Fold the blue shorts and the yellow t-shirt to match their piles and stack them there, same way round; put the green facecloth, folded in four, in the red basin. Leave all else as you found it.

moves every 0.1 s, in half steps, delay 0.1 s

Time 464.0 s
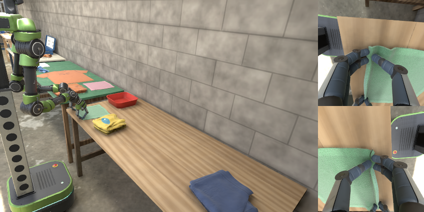C523 R350708649505600504417506444000t500493642i512509644m488510644e304647557 L320708690506600504578493562003t500509643i512489645m488489645e220645655

Rt500514493i500488495m500486495 Lt500483491i500515493m500515493
R504506501t500516491i500486494m500483493 Lt500482490i500516493m500517492
Rt500517490m500482492 L500506500t500482489i500517492m500517492
Ri500487494m500481492
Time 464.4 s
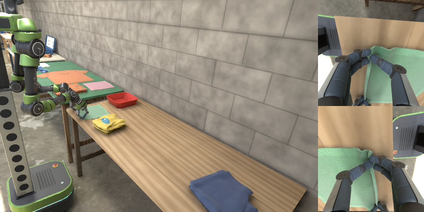C523 R350708650505600504417506444000t500496640i512504643m488511645e304647557 L321708690506600504578493562000t500506641i512492644m488491644e221645655

Lm500517492
Rt500516491 L500506500
R502508500 Li500516493
hold
hold
Rm500480491
R502506500i500487493
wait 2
R502500500498500500500 L500502500500500502500
R502494500 L500494500
R502484500496500499500 L502484502499500504500
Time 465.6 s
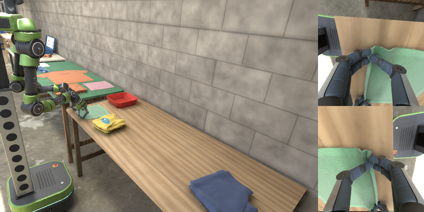C523 R350708650505600504417506444000t500496640i512504643m488510645e304647557 L321708690505600504578494562000t500505641i512492644m488492644e221645655

R504474503496500501500 L504474503
R504462503496502501500t500516491 L506462503499498504500t500482489
R507454505495502503500t500516491 L507454505499498506500
R511448508495502503500 L513448508497498508500
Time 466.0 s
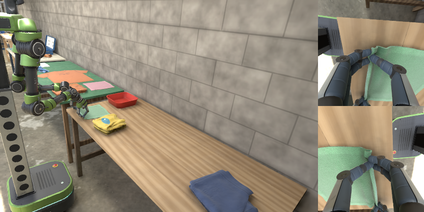C523 R351705650504600502417505444000t500497640i512502642m488510645e304647558 L321705691504600503578495562000t500505641i512492644m488492644e222646655

R514446512493502505500m500480490 L517446511497498508500
R520448515493502505500 L522448514496498510500
R523450520493502507500i500488494 L524452516496498510500
R531454523491502509500 L531454523494496511500
